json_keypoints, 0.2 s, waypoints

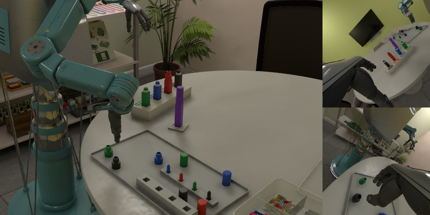R -60 -517 119, 1 1 -100, 57 82 1, 37, tips 15 21 124, 21 73 125, 4 73 125. L 479 -11 234, 1 -26 -97, -4 97 -26, 96, tips 15 12 123, 21 -106 124, 4 -106 125. Base. Camera -721 -1360 747, 64 63 -45, 71 -70 2
{"right": {"points": [-60.8, -518.2, 238.7, -76.1, -540.8, 118.5, -44.0, -494.0, 119.0], "thumb": [14.8, 20.9, 124.0], "index": [20.8, 72.8, 125.2], "middle": [4.2, 72.5, 125.1]}, "left": {"points": [477.1, 19.7, 350.1, 476.4, 44.8, 219.2, 481.2, -67.2, 249.1], "thumb": [15.2, 12.0, 123.1], "index": [21.2, -105.7, 124.2], "middle": [4.1, -106.2, 125.3]}, "base": [0.0, 0.0, 0.000]}

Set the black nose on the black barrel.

{"right": {"points": [-69.4, -522.5, 188.6, -83.2, -547.7, 68.6, -55.9, -497.6, 68.5], "thumb": [14.3, 21.0, 124.0], "middle": [4.2, 72.6, 125.0]}, "left": {"points": [476.3, 20.1, 349.9, 475.4, 45.7, 219.1, 481.6, -66.3, 248.6]}, "base": [0.1, 0.1, 0.000]}
